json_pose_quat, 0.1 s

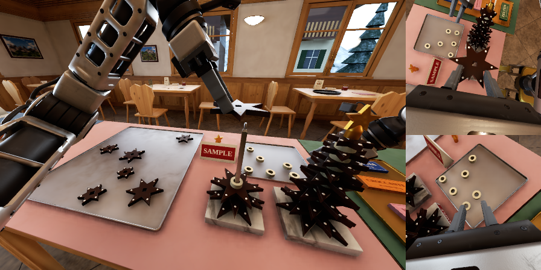R 532 -242 885, 32 55 -77, 86 -52 -1, 35. L 393 30 1071, 2 -54 -84, -100 -3 -1, 49. Base. Camera 130 19 1131, 87 19 -45, 21 -98 0
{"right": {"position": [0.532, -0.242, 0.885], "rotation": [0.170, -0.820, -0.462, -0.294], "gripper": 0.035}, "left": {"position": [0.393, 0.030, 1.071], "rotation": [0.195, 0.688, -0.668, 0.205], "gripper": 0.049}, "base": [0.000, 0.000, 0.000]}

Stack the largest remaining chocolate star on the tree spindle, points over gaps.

{"right": {"position": [0.548, -0.233, 0.866], "rotation": [0.166, -0.818, -0.465, -0.296]}, "left": {"position": [0.384, 0.015, 1.067], "rotation": [0.200, 0.672, -0.684, 0.200], "gripper": 0.039}}
